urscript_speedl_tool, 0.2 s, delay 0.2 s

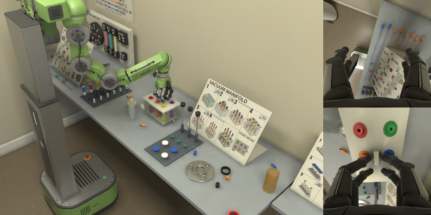R 10 1068 1610, 1 100 1, 78 -1 63, 21, tips 18 -19 147, 18 18 147, -18 18 146, -18 -17 146. L -924 919 2258, 0 100 -1, 54 0 84, 126, tips 18 74 147, 18 -74 147, -18 -74 147, -18 74 147. Base. Camera 1204, 0 58 82, 100 0 0

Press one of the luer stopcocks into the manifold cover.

speedl(in_tool([0.000, -0.005, -0.060, 0.00, 0.00, 0.00]), a=5) # right
rq_move(213) # right
set_thumb([0.000, 0.000, 0.000]) # right
set_index([0.000, 0.000, 0.000]) # right
set_middle([0.000, 0.000, 0.000]) # right
set_ring([0.000, 0.000, 0.000]) # right
speedl(in_tool([0.000, 0.000, 0.000, 0.00, 0.00, 0.00]), a=5) # left
rq_move(0) # left
set_thumb([0.000, 0.000, 0.000]) # left
set_index([0.000, 0.000, 0.000]) # left
set_middle([0.000, 0.000, 0.000]) # left
set_ring([0.000, 0.000, 0.000]) # left
set_base([0.000, 0.000, 0.00])
